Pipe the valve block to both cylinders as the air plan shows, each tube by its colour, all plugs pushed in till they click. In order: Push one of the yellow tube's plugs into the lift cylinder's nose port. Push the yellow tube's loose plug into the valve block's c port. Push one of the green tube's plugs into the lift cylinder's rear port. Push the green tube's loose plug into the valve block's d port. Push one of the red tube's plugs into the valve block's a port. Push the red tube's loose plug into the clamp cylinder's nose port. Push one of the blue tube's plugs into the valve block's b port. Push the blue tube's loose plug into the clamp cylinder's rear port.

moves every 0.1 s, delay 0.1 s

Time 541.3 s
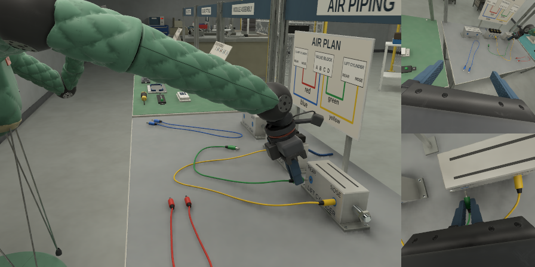C518 R562594449536593507517501401012e432495402 L416527632580553471474487404110e318588716

R502497501
R503497501
R503496501
R503497500
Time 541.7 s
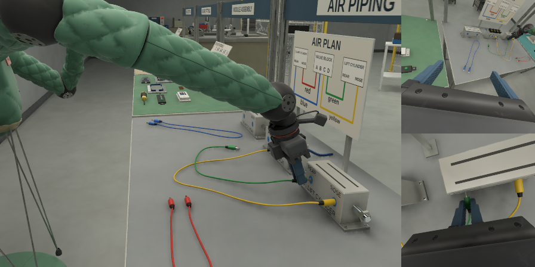C518 R564594449535593506517500401012e435493405 L416527633580553471474487404110e318588716

R504497501
R504497501
R504497501
R505497501
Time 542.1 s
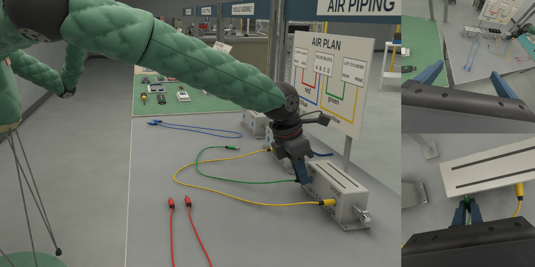C518 R566594450535594506517500401012e437492407 L416527633580553471474487404110e318588716

R505497501
R506497501
R506497501
R505497501
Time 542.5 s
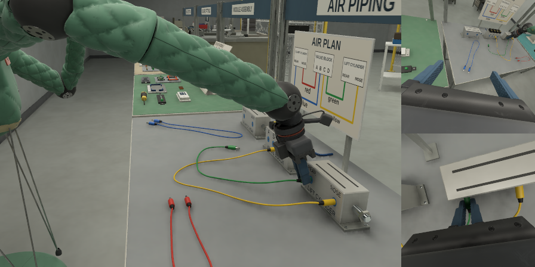C518 R567594450534594506517500402012e438491409 L416527632580553471474487404110e319589716

R498497500500500499500
hold
hold
R499497501
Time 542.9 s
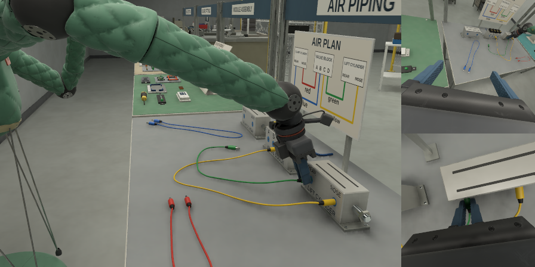C518 R567594450534594505517499401012e438491409 L417527633579553471474487404110e319589716

hold
hold
R498497500501500498500
hold
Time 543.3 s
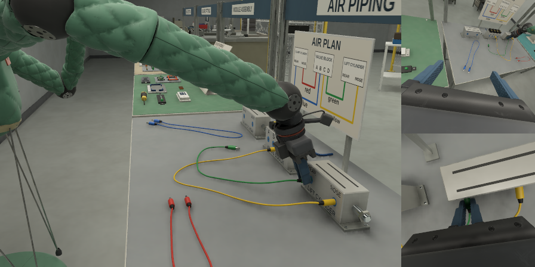C518 R567594450534594505517499401012e438491409 L416527633580553471474487404110e318589716

hold
R498497501
hold
hold
hold
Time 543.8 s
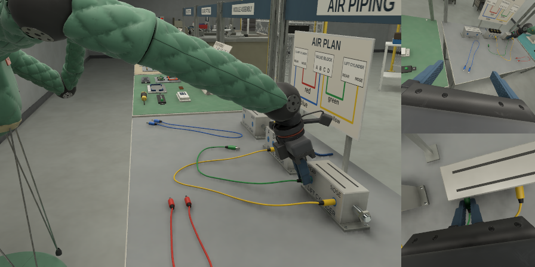C518 R567595450536593506517500401012e437491408 L416527633580553471474487404110e318588716

R497497500500500500516
hold
hold
hold
hold
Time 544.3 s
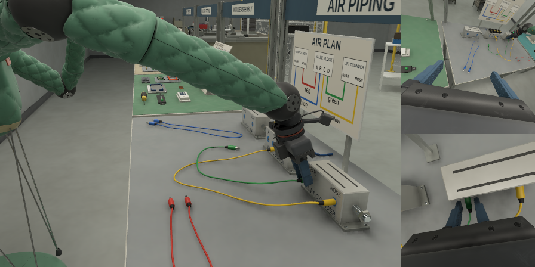C518 R567594450536593506517500401028e437491408 L416527633580553471474487404110e318588716

R497493499
R496487499
R492479503
R486472508
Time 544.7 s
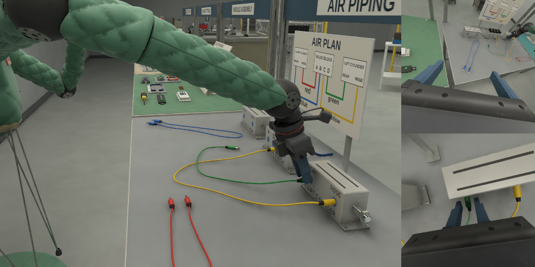C518 R566592450536593506517500401028e436491407 L416527632580553471474487404110e318588716

R480473517500502500500
R475479527499504500500
R472488537499506501500e504481509
R471494544499507501500
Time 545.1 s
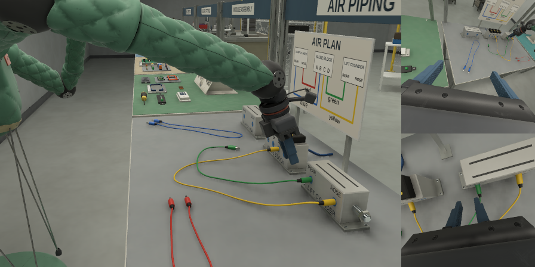C518 R558583459536593504513499401028e431488403 L416527632580553471474487404110e318588716

R471498549499508500500
R471498553500509500500
R473498552500508500500
R474498552500508500500
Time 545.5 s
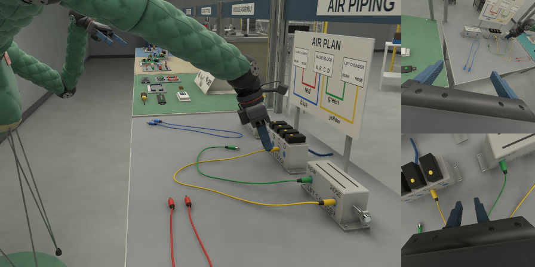C518 R547583480536593499500499400028e435477410 L416527633580553471474487404110e318588716

R474498552500508501500
R474498554501508501500
R475498554501508500500
R475499553500508500500
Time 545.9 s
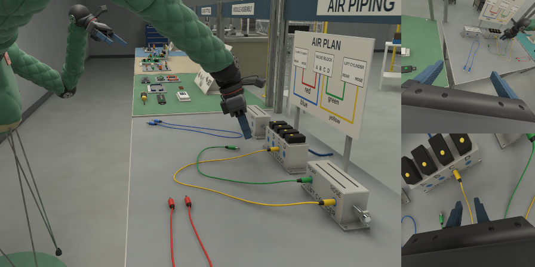C518 R536583503535593495489499401028e442466424 L416527633580553471474487404110e319588716

R475502551500508500500
R476507548501508500500
R480512539501507500500
R484515530501505500500
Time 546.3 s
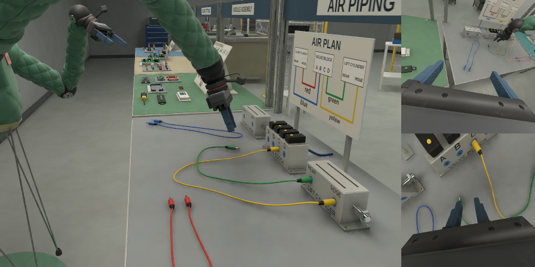C518 R527585524535593491477499403028e450458442 L416527633580553471474487404110e319588716

R489513519501503500500
R493508510
R496503504500501499500
hold
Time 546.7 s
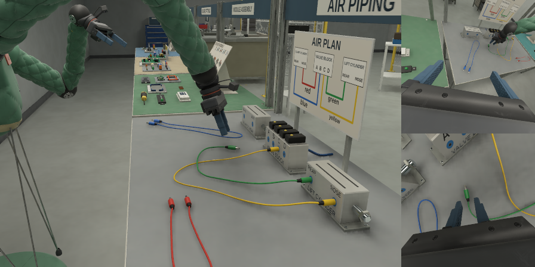C518 R523591531534593490473500404028e455458451 L416527632580553471474487404110e319588716

R498497501500500500500
hold
R499498500
hold
hold
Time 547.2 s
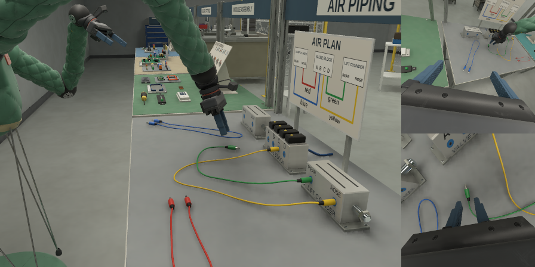C518 R523591532534593490472500404028e455458452 L416527633580553471474487404110e319588716

R499498500
R500498500
hold
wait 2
R501504500
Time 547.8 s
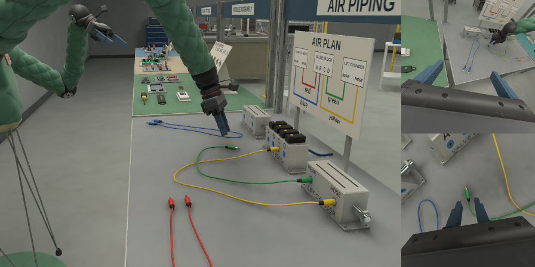C518 R523591531534593490472500404028e456458452 L416527633580553471474487404110e319588716

R504511500
R507517499
R508520498
R507520498
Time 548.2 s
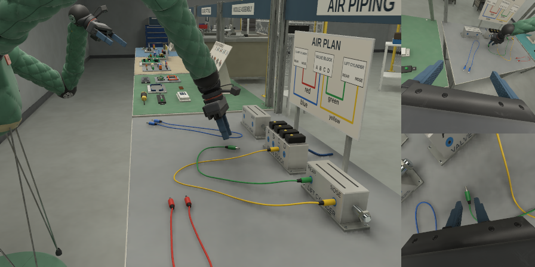C518 R526596531534593490472500404028e458461454 L416527633580553471474487404110e319588716

R506517498
R503511499
R501505499
hold
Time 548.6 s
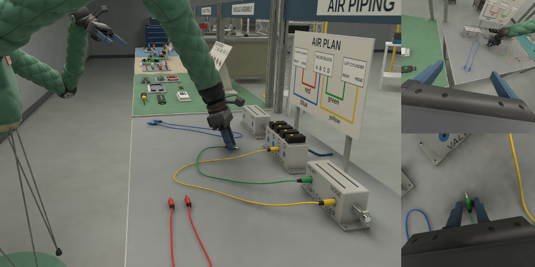C518 R529604530534593490472499404028e461465457 L416527633580553471474487404110e319588716

R499499500
hold
hold
R499499500500500500472
hold
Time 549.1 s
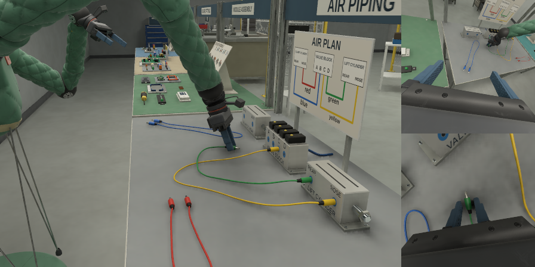C518 R529604530534593490472500404028e461465457 L416527633580553471474487404110e319588716

hold
hold
hold
hold
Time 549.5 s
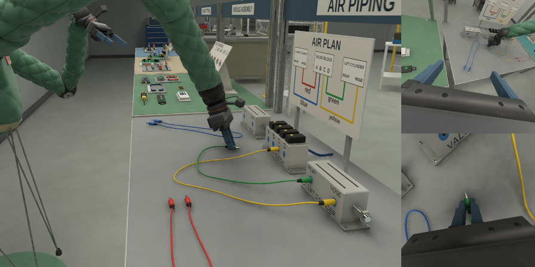C518 R529604531534593490472500404012e461466457 L416527633580553471474487404110e319588716

R499496499
R498490499
R500479496
R502467489500499500500
R505462478500496500500
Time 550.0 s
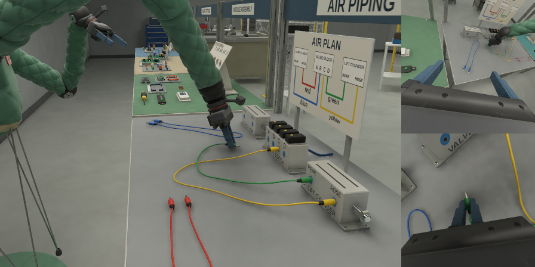C518 R529601530534593490472500404012e459464455 L417527633579553471474487404110e319588716

R508464466501492500500
R510474455501489500500
R512486446500486500500
R515497443500483500500
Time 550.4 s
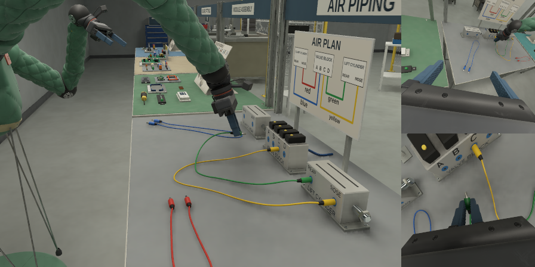C518 R533587516535594495483501401012e449462436 L416527632580553471474487404110e319588716

R518506447500482500500
R521512456499484499500
R524515471499487499500
R522514484499491499500
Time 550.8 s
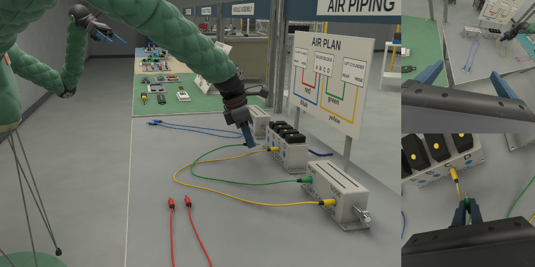C518 R541589494535594504508501400012e440474417 L416527632580553471474487404110e318588716

R518510494500495499500
R513504499500498499500
R509500501
R505498501
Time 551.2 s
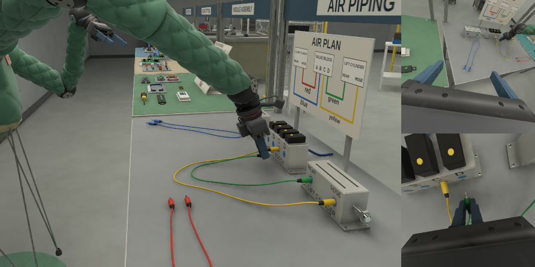C518 R550595490535593507517501401012e443478419 L416527633579553471474487404110e318588716

R504497501
R502497501
R501498501
hold
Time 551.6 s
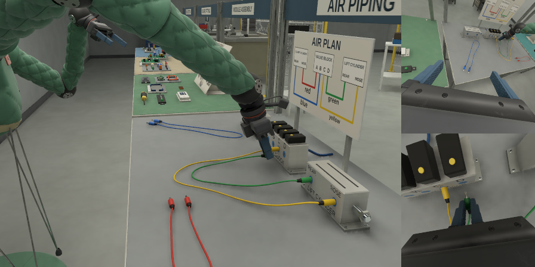C518 R552595490535593507517501401012e445478421 L416527632580553471474487404110e319588716

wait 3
R498497500
hold
R498497500
hold
hold
